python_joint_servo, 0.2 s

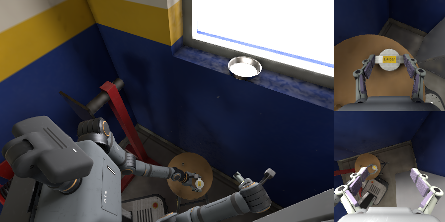R joints 46 -14 83 4 -108 162, 641 -59 1101, 32 29 -90, 50 -86 -11, 106. L joints 4 -6 47 27 -12 -43, 503 116 623, 65 -18 -74, -27 -96 0, 74. Torso joints 787. Camera 353 -207 1895, 3 61 -79, 98 -17 -10
right.servo_j([0.796, -0.249, 1.452, 0.076, -1.887, 2.827])
right.gripper.move(0.106)
left.servo_j([0.069, -0.111, 0.826, 0.479, -0.205, -0.745])
left.gripper.move(0.074)
torso.move(0.787)

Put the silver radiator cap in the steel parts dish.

right.servo_j([0.795, -0.250, 1.454, 0.075, -1.889, 2.827])
left.servo_j([0.006, -0.104, 1.020, 0.310, -0.326, -0.564])
left.gripper.move(0.064)
